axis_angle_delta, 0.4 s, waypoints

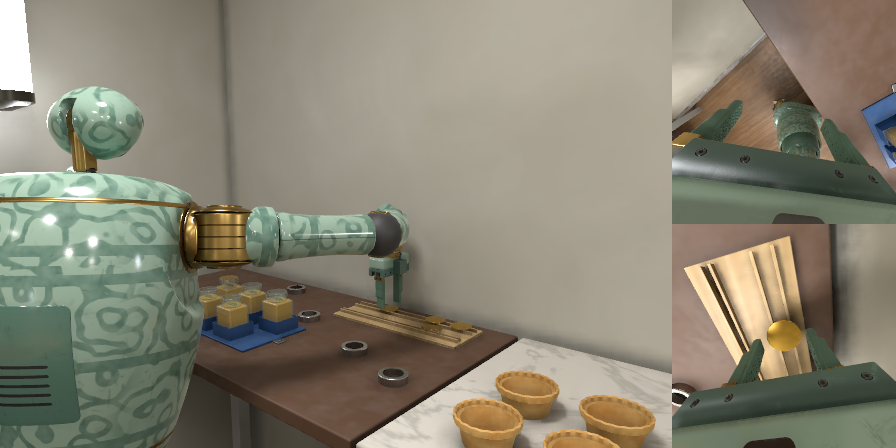R 535 -539 42, 0 0 -100, 77 -64 0, 59. L 481 236 154, 0 -1 -100, 0 -100 1, 110. Base. Camera -772 -491 435, 99 7 -14, 6 -100 -2

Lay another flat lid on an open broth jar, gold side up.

right position: 0.0 0.1 -1.2
base: 0.0 0.0 0.0
